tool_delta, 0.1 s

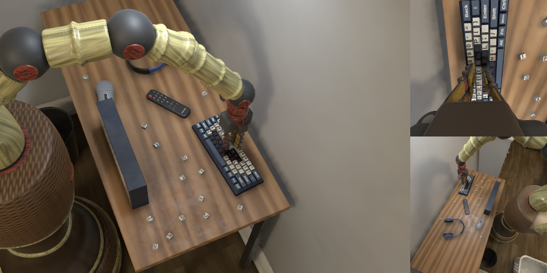R 157 1348 798, 0 100 0, -87 0 -49, 20. Base. Camera 1401, 4 85 52, 100 -5 0

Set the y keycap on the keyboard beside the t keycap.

R500500497500500500480 B500500500
